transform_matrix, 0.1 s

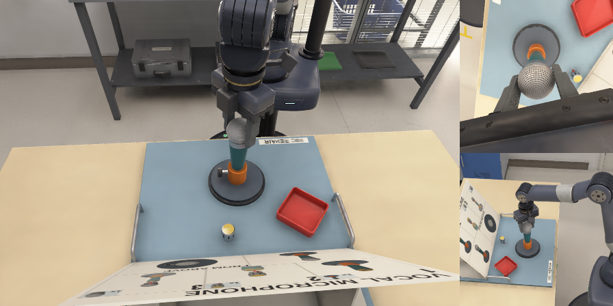R 524 -40 175, 0 0 -100, 66 75 0, 50. Camera 957 -11 606, -66 -7 -75, -13 99 2
matrix: -0.750 0.661 0.001 0.524 0.661 0.750 -0.002 -0.040 -0.002 -0.001 -1.000 0.175; gripper: 0.050

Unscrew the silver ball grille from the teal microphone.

matrix: -0.782 0.623 -0.002 0.524 0.623 0.782 -0.002 -0.041 0.001 -0.003 -1.000 0.175; gripper: 0.040
